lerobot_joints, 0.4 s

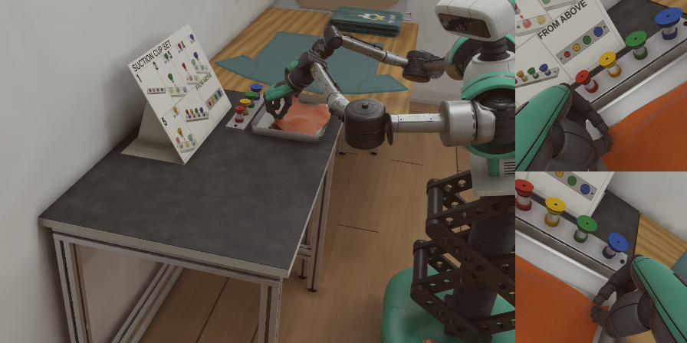R joints 64 49 -37 97 51 -76 36, 636 -258 52, -1 14 -99, 100 -5 -2, 0, tips 14 40 123, 17 54 124, 6 45 63, -10 43 56, -22 42 51. L joints 95 14 -79 78 52 -72 64, 645 -60 54, -2 -14 -99, -100 7 1, 0, tips 16 -39 122, 17 -54 123, 6 -45 63, -11 -43 56, -22 -42 51. Torso joints 150. Base. Camera 315 1503 772, 21 -84 -50, -96 -26 4
{"right_j1.pos": 63.7, "right_j2.pos": 49.2, "right_j3.pos": -37.1, "right_j4.pos": 96.6, "right_j5.pos": 51.4, "right_j6.pos": -76.5, "right_j7.pos": 35.6, "right_grip.pos": 0, "right_thumb_x.pos": 14.2, "right_thumb_y.pos": 39.8, "right_thumb_z.pos": 122.9, "right_index_x.pos": 16.5, "right_index_y.pos": 53.6, "right_index_z.pos": 124.2, "right_middle_x.pos": 6.5, "right_middle_y.pos": 44.6, "right_middle_z.pos": 62.6, "right_ring_x.pos": -9.9, "right_ring_y.pos": 42.7, "right_ring_z.pos": 56.1, "right_little_x.pos": -21.9, "right_little_y.pos": 41.9, "right_little_z.pos": 51.2, "left_j1.pos": 95.5, "left_j2.pos": 14.4, "left_j3.pos": -79.4, "left_j4.pos": 78.1, "left_j5.pos": 51.6, "left_j6.pos": -71.5, "left_j7.pos": 64.0, "left_grip.pos": 0, "left_thumb_x.pos": 15.6, "left_thumb_y.pos": -39.3, "left_thumb_z.pos": 122.1, "left_index_x.pos": 16.6, "left_index_y.pos": -54.3, "left_index_z.pos": 123.2, "left_middle_x.pos": 6.4, "left_middle_y.pos": -44.9, "left_middle_z.pos": 62.6, "left_ring_x.pos": -10.6, "left_ring_y.pos": -42.8, "left_ring_z.pos": 56.1, "left_little_x.pos": -22.4, "left_little_y.pos": -42.0, "left_little_z.pos": 50.5, "t1.pos": 150.0, "forward.pos": 0.0, "left.pos": 0.0, "turn_left.pos": 0.0}

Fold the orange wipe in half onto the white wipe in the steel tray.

{"right_j1.pos": 63.8, "right_j2.pos": 46.7, "right_j3.pos": -38.5, "right_j4.pos": 92.6, "right_j5.pos": 48.8, "right_j6.pos": -74.2, "right_j7.pos": 35.2, "right_grip.pos": 0, "right_thumb_x.pos": 15.9, "right_thumb_y.pos": 47.0, "right_thumb_z.pos": 120.5, "right_index_x.pos": 17.6, "right_index_y.pos": 47.3, "right_index_z.pos": 121.7, "right_middle_x.pos": 6.4, "right_middle_y.pos": 44.7, "right_middle_z.pos": 62.7, "right_ring_x.pos": -9.9, "right_ring_y.pos": 43.0, "right_ring_z.pos": 55.9, "right_little_x.pos": -21.6, "right_little_y.pos": 41.9, "right_little_z.pos": 51.2, "left_j1.pos": 93.8, "left_j2.pos": 12.4, "left_j3.pos": -79.6, "left_j4.pos": 72.0, "left_j5.pos": 51.1, "left_j6.pos": -67.2, "left_j7.pos": 60.6, "left_grip.pos": 0, "left_thumb_x.pos": 16.0, "left_thumb_y.pos": -44.0, "left_thumb_z.pos": 120.6, "left_index_x.pos": 17.0, "left_index_y.pos": -49.5, "left_index_z.pos": 121.3, "left_middle_x.pos": 6.3, "left_middle_y.pos": -44.8, "left_middle_z.pos": 62.7, "left_ring_x.pos": -10.8, "left_ring_y.pos": -42.9, "left_ring_z.pos": 56.0, "left_little_x.pos": -22.1, "left_little_y.pos": -42.0, "left_little_z.pos": 50.4, "t1.pos": 150.1, "forward.pos": 0.0, "left.pos": 0.0, "turn_left.pos": 0.0}
